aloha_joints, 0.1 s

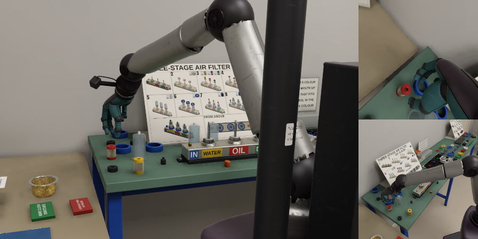R joints -23 30 -3 81 -11 33 19, 641 211 86, 0 0 -100, 99 15 0, 38, tips 15 20 124, 24 73 125, 7 73 125, -10 40 66, -21 39 59. Torso joints 585. Base. Camera -508 519 409, 88 -41 -23, -41 -91 2
[-0.394, 0.529, -0.046, 1.416, -0.189, 0.571, 0.332, 0.40, 0.015, 0.020, 0.124, 0.024, 0.073, 0.125, 0.007, 0.073, 0.125, -0.010, 0.040, 0.066, -0.021, 0.039, 0.059, 0.585, 0.000, 0.000, 0.000]

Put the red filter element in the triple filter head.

[-0.416, 0.562, -0.061, 1.429, -0.202, 0.522, 0.364, 0.40, 0.015, 0.020, 0.124, 0.024, 0.073, 0.125, 0.007, 0.073, 0.125, -0.010, 0.040, 0.065, -0.021, 0.039, 0.059, 0.585, 0.000, 0.000, 0.000]
